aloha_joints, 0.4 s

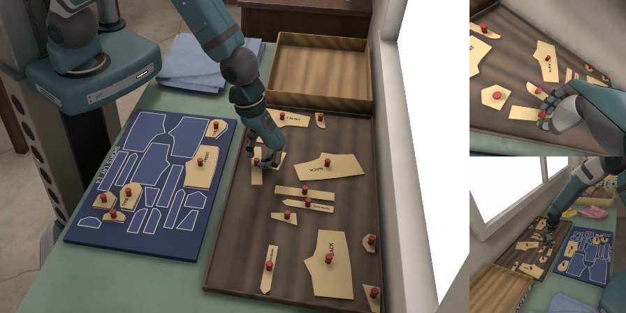R joints -11 30 111 22 0, 543 113 34, -32 -6 -95, 93 19 -32, 16, tips 15 31 125, 24 62 126, 6 63 125. Torso joints 556. Base. Camera 1023 -493 738, -50 55 -67, 74 67 0
[-0.199, 0.515, 1.931, 0.380, 0.002, 0.17, 0.015, 0.031, 0.125, 0.024, 0.062, 0.126, 0.006, 0.063, 0.125, 0.556, 0.000, 0.000, 0.000]

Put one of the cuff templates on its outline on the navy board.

[-0.199, 0.528, 1.934, 0.362, 0.003, 0.15, 0.015, 0.034, 0.125, 0.024, 0.059, 0.126, 0.006, 0.060, 0.125, 0.556, 0.000, 0.000, 0.000]
